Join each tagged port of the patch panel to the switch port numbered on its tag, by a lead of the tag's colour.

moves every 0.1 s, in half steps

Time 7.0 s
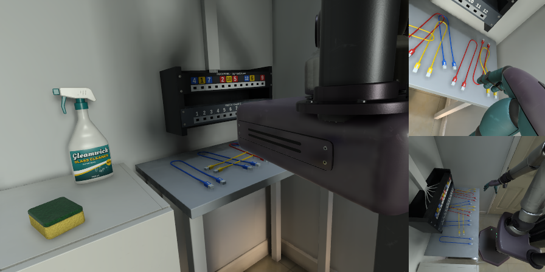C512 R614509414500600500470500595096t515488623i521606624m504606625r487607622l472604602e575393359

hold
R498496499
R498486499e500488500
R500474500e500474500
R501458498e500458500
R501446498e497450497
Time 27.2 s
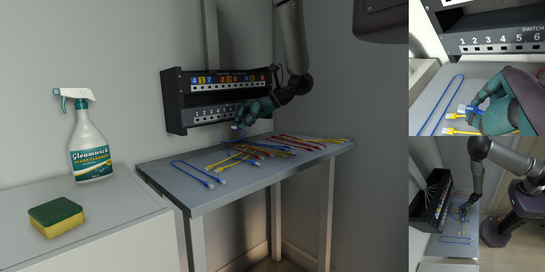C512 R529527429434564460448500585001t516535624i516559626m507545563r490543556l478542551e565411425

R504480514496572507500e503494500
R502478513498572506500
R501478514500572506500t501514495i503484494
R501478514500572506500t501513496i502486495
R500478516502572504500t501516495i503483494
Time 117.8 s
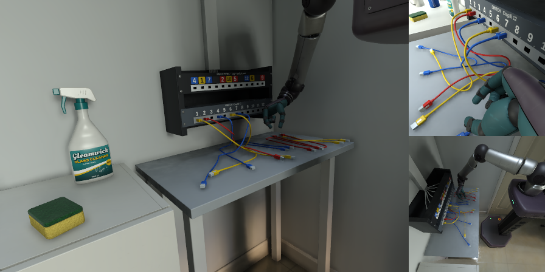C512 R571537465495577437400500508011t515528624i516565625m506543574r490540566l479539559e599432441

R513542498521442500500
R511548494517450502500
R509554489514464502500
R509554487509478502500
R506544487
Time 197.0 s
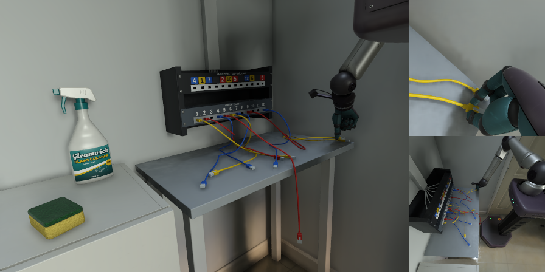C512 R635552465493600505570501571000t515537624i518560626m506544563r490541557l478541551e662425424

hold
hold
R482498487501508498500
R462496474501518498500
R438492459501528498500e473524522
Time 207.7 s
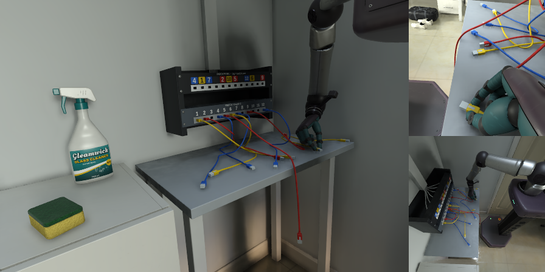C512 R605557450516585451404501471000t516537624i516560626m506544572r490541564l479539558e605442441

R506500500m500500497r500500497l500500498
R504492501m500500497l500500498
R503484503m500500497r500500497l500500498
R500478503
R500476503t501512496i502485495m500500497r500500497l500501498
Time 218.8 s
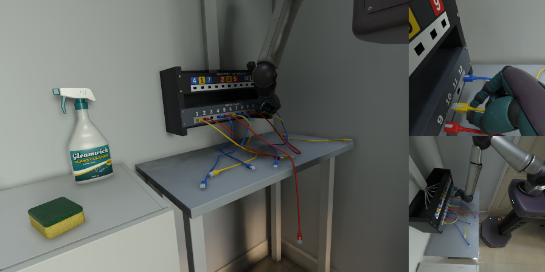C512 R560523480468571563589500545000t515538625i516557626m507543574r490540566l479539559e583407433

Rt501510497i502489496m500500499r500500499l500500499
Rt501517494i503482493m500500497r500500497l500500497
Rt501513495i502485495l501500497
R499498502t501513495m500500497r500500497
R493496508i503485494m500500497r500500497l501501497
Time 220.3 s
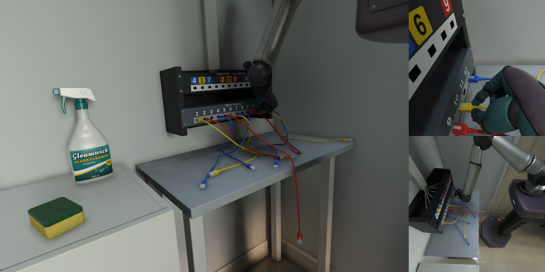C512 R558522483470572563590500543000t510544622i516558626m507544564r490542557l479541552e582407432

R496500502t505492501i500499498m500499505r500499506l501498507
R504502493t505487502i500505499m500499509e512500505
R508502488t505486502
Rt502489502i499504500m499500505r500500502l500500502
Rt500496501i499503500r500500502
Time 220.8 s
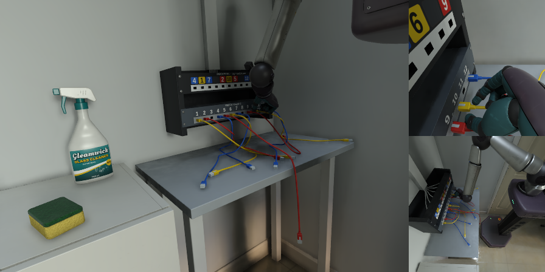C512 R558522482468571563589500545007t516531624i515564625m506544573r490541563l479539559e583407433

Rt499497501i499501500l500500501
Ri500499500m500500501r500500502
hold
R504496495
R510478485
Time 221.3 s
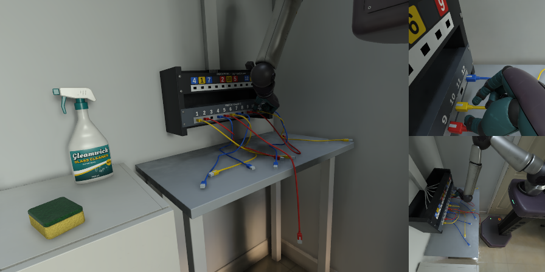C512 R559522481468571563589500545009t516530625i515563625m506543574r491541565l479539559e584407433

R521460476t499499500
R544448477497502503500t499500500
R570452487493504505500t500501500
R594474511488508508500
R610500533485510508500t500499500i500502500
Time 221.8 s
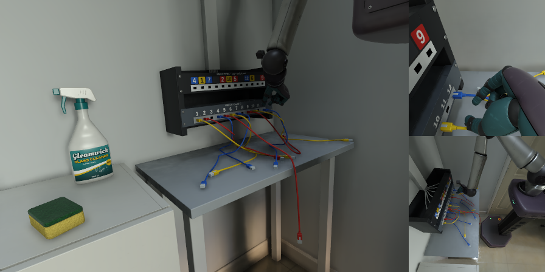C512 R570514479468572561590504543008t515530625i515563625m506543574r491541565l479539559e591397431

R616530549481514510500
R614550558479516511500
R606570558480516514500
R593586555481516515500
R577598549482516514500
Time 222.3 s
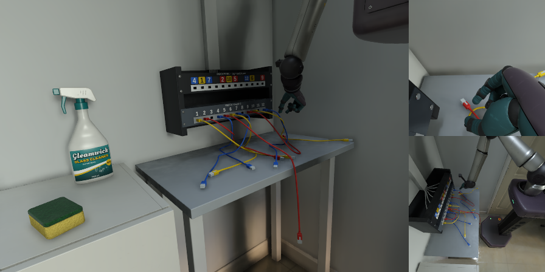C512 R591527491467577554593517531011t515528625i515565625m506544575r491541565l479539559e606400435

R559602542485514514500e544582528
R539596534489512512500e531584525
R522586527492508509500e521582521
R508572521e507572517
R500560516e495558512
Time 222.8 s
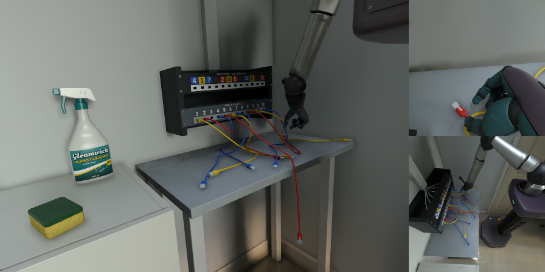C512 R597545497466579551594526524011t515528625i515565625m506544575r491541565l479539559e612416440

R498540509
hold
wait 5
R498498499
hold
hold
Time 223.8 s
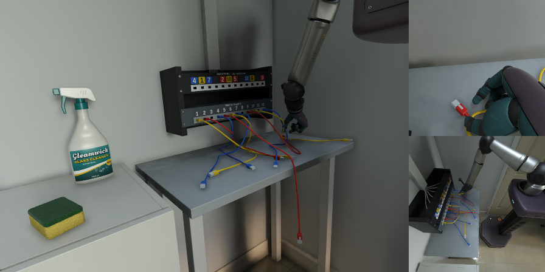C512 R597549498466579551594526524011t515528625i515565625m506544575r491541565l479539559e611421441

R498498499
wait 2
R499502507495498503500t500496500i499504500
R497506516490494505500
R496512526485490505500i500504500
R493516529483490507500
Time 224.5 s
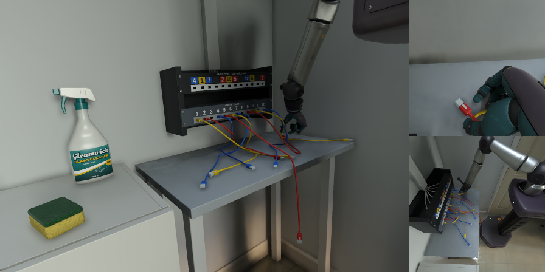C512 R596551501462581545592529525016t515525625i515569625m506544575r491541565l479539559e611422441

R493518526486492507500
R494522519
R498522511496496502500
R499520504
R500514500
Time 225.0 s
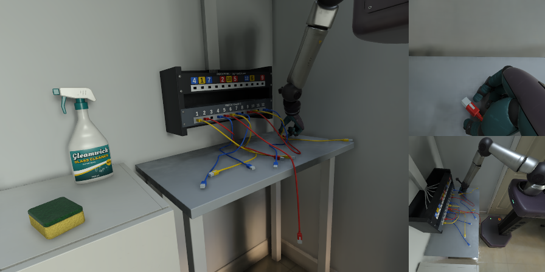C512 R595555504459582540591532527017t515524625i515569625m506544575r491541565l479539559e611425441

R501506498
hold
Ri499501501
Ri499502501
hold
R498504496i499503501
R500508497
R500510497t500506500i499496501
Ri500496500
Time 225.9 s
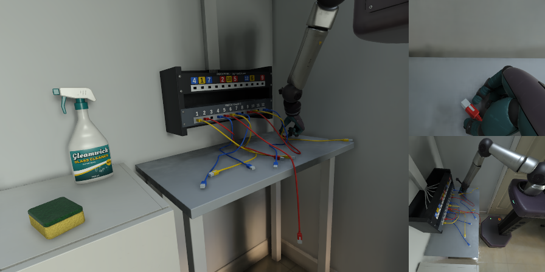C512 R596556504460582540591532527011t515527625i515564626m506544574r491541565l479539559e611426441

R495510496t500506500i500495500
Rt500505500i500495500
Rt500505500
Rt501505498i500499499m500500499
Rt502513496i501494497m500500497r500500498l500501498
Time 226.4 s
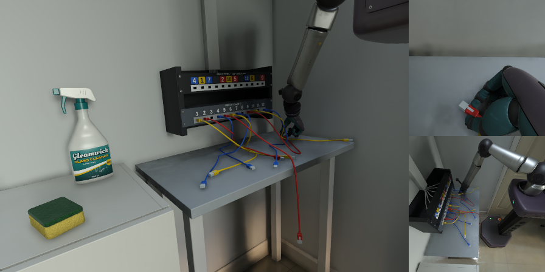C512 R595556504459582540591532527004t514531625i516558625m506544574r491541565l479539559e611427441

Rt503519493i503487494r499500497l501500497
R500500494i502486494m500500497l501500497
R500494494t502518494i502485494m500500497r500500497l501500497
R502486494t503517494m500500497r500500497
R504478495t503514496i502488496m500500497l500500498
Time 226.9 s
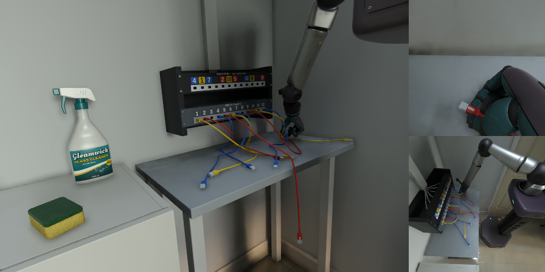C512 R595556504459582540591532527002t513534624i516557624m506544569r490541561l479539555e611426441

R505474494t503508498i501493498m500500497r500500497l500500498
R504474495t503506499i501495499m500500497l500500498
R504480495m500500497r500501497l500501498
Ri501494498m500500497
Rt502508498i501492498m500500497l500501499
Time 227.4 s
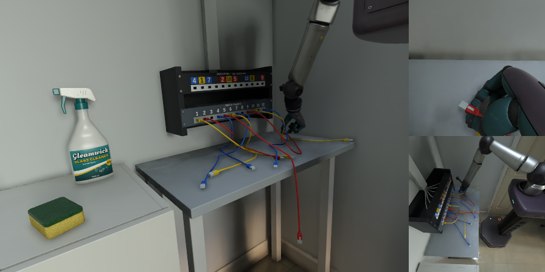C512 R596552503459582540591532527003t515533624i516558625m506544565r490541557l479540552e612422441

hold
Rm500501498r500501499l500501499
hold
R500494497t502510497i501491496l500501499
R500476497504500501500t502512497i501489496r499501499
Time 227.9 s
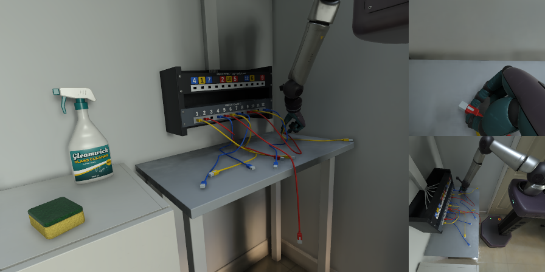C512 R596551503459582540591532527003t515533624i516557625m506545562r490542556l478542551e612422441

R498452496507500501500t503513496i502489496
R496424489513498498500t502513496i502489496
R492402482517494496500i502488496
R485390471522488493500
R479386460526484491500
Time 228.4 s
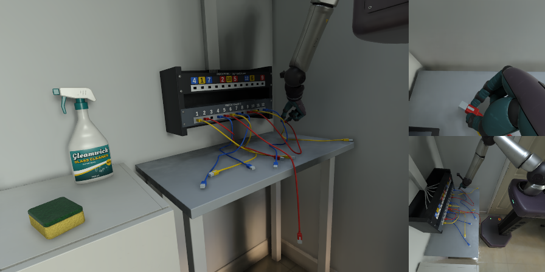C512 R594535501459579546590527533003t514534624i516558625m506545562r490543556l478542551e613410438

R473384452531480490500t503515495i502485494e515418471
R470382447531476490500t503518494i503482493e516418466
R465378446529474491500t504521492i504480491
R464376447525474490500t504524491i504477490
R463376449521474489500t505526490i504475488
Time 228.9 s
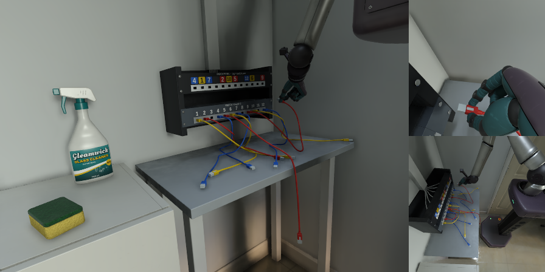C512 R588511491457572554585513551001t512535624i520556625m506545562r490543556l478542551e615393431

R460378452512474486500t506526489i501474486
R458382457503476481500t509526489i503474487
R458390466496478475500i505475487
R461414481488482471500t509524491i504478490
R461440495484486470500t507516495i503486495
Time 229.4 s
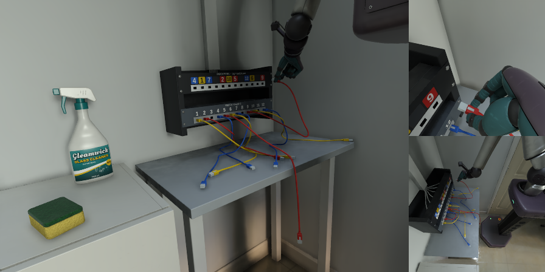C512 R580490484460579547577500564002t515534624i516556625m506545562r490543556l478542551e608372416

R467472511480490472500t505512496i502490496
R469494520479494476500
R475508526479496479500t502512496i501488495
R478514526479498481500
R480516525482500484500
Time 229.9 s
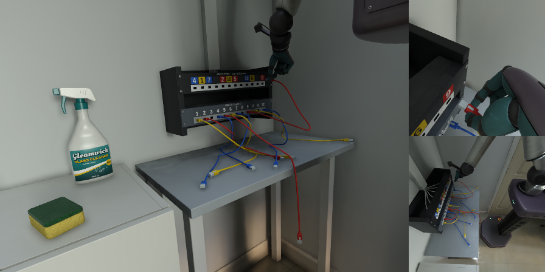C512 R575490488473590534574497567002t516534624i516557625m506545562r490543556l478542551e599370413

R483516522483500485500
R488512516488500489500
hold
hold
hold
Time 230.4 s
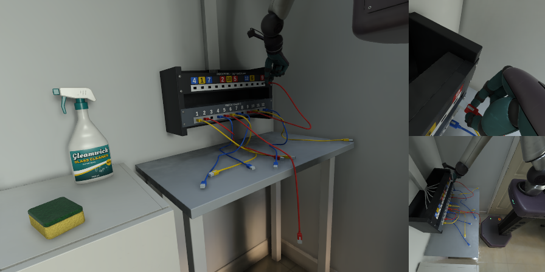C512 R573492490478593528574497567002t516534624i516557625m506545562r490543556l478542551e596373415

hold
hold
hold
Rt501512497
R503500497
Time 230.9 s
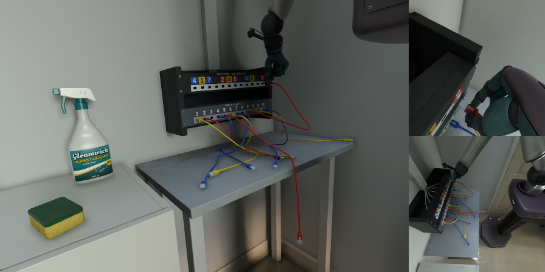C512 R573492490478593528574497567003t516533624i516557625m506545562r490543556l478542551e596373415

hold
hold
hold
hold
hold
R502498501497500497500
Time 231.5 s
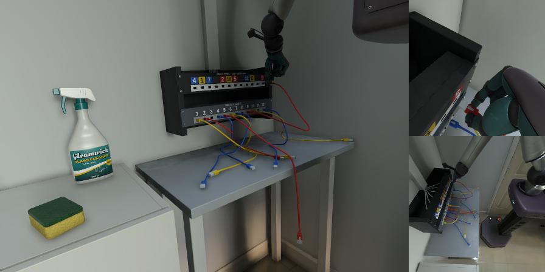C512 R573492490478593528574497567003t515533625i516557625m506545562r490543556l478542551e596373415

R500498503494500495500
R500500506492500493500
R499500504492500493500
R499500504494500495500
R499498504
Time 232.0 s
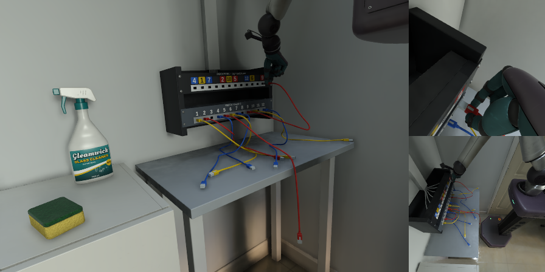C512 R573492491482595524574497567003t515533625i516557625m506545562r490543556l478542551e596374416

hold
hold
hold
R499498502
R497498503
R496498505
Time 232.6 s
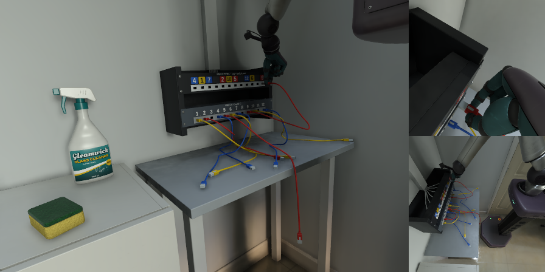C512 R573492492482596523574497567003t515533625i516557625m506545562r490543556l478542551e596374416

R496498505
R496498505
R497498503
hold
hold
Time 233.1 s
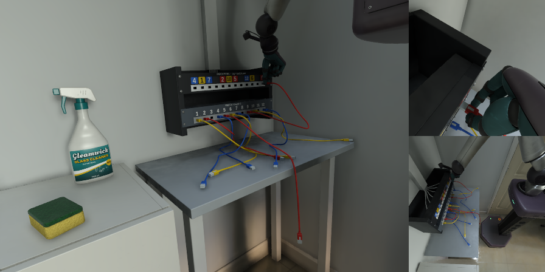C512 R572492493482596523574497567003t515533625i516557625m506545562r490543556l478542551e596375417

R500500500
hold
hold
hold
R497498503t502515495i502485494
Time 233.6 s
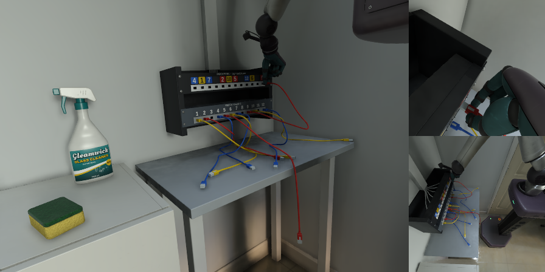C512 R572492493482596523574497567003t515533624i516557625m506545562r490543556l478542551e596375417

R495498506t502518494i503483493
R493498508t503521492i504480491
R492498509t504521492
hold
Rt505515495i503485494
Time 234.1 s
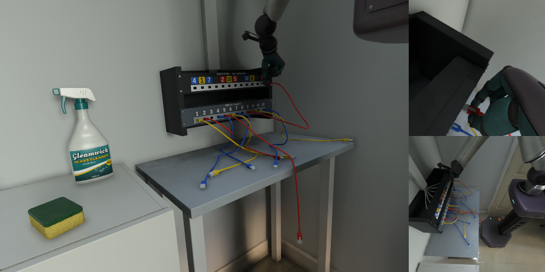C512 R571492494482596523574497567001t512535624i516557625m506545562r490543556l478542551e595376418

R497500500t502505499i501495498
R498498496t501498500i500501500
R500498494t501496500i499502500
Rt501497500
R504500493506504505500
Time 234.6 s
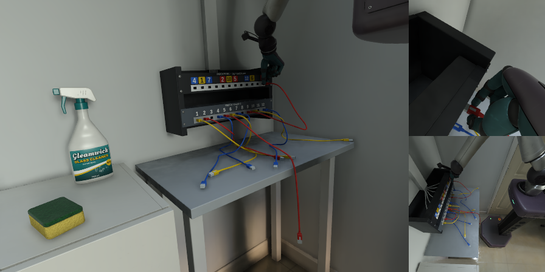C512 R571492494482596523574497567006t512532624i516560625m506545562r490543556l478542551e595376418

R506502490509508511500
R508502488514512515500
R506502487518512516500
R508504485520514517500
R508504485520514517500
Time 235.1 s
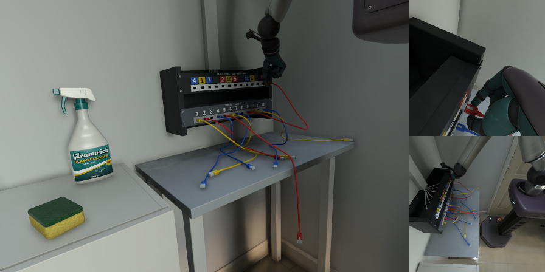C512 R571493493476591534579498562006t512531624i516560625m506545562r490543556l478542551e594375416

R508504485521514519500
R508504485522514517500
R506504487522514517500m500500502r500499501l500499501
R506504487522516514500t501499500i500501500r500499502
R506504487522516514500
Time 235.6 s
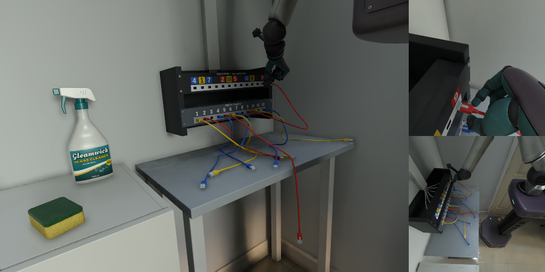C512 R573493491470582549585499553006t513531624i516561625m506545564r490542557l478541551e592376417

R506504487522514514500t502500500i500501500m500497504r500499506l501499505
R506504487521514513500i500501500m500499504l501499505
R505504488519512512500m500500508r500499503l501499503
Rm500501506r500500502l500500502
Rm500500505r500500502l500500502
